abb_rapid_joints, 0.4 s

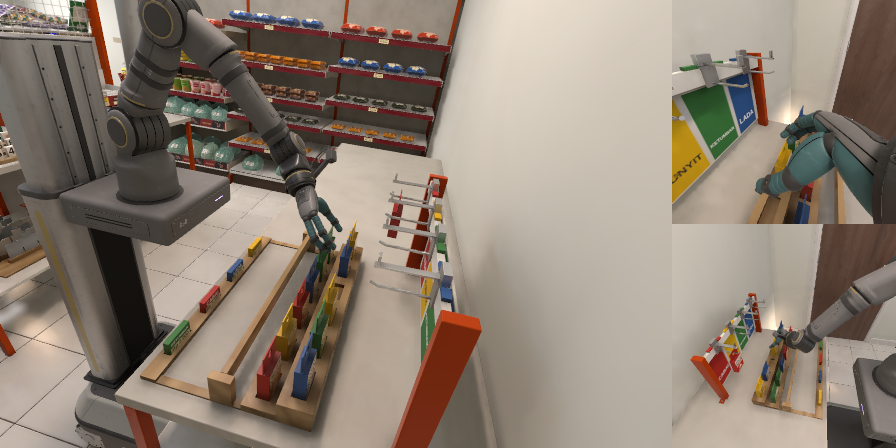R joints 13 24 18 118 81 -44 9, 555 -85 978, 71 1 -71, 1 -100 0, 62, tips 13 2 105, 18 76 105, 3 76 105. Torso joints 575. Base. Camera 650 -632 1313, -15 86 -48, 97 23 11
MoveAbsJ [13.1,23.9,17.7,118.4,80.8,-44.5,8.9], vmax, fine, tool0;
g_MoveTo 61.7;
Set_thumb [12.9,2.1,104.7];
Set_index [17.7,76.4,105.3];
Set_middle [3.4,76.5,105.3];
Set_torso [575.2];
Set_base [0.0,0.0,0.0];

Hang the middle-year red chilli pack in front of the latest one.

MoveAbsJ [19.6,29.1,12.1,126.6,55.9,-42.1,29.7], vmax, fine, tool0;
g_MoveTo 62.3;
Set_thumb [13.1,1.6,104.6];
Set_index [17.6,76.9,105.3];
Set_middle [3.4,76.7,105.3];
Set_base [0.0,-0.1,0.0];
